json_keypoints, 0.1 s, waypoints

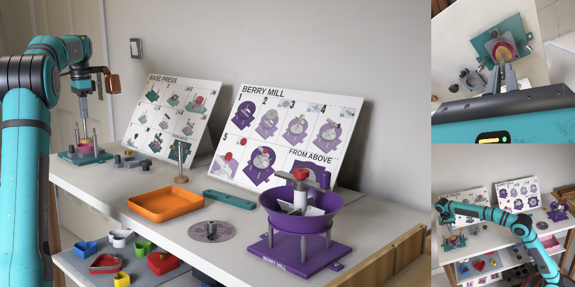R 504 685 155, 0 0 -100, 15 99 0, 11. Camera -79 -794 444, 60 76 -26, 78 -62 -2
{"arm": {"points": [504.3, 684.0, 275.3, 502.2, 669.4, 155.2, 506.6, 699.7, 155.4]}}

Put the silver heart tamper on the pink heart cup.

{"arm": {"points": [504.1, 683.9, 253.3, 502.6, 674.1, 133.3, 505.8, 694.1, 133.3]}}
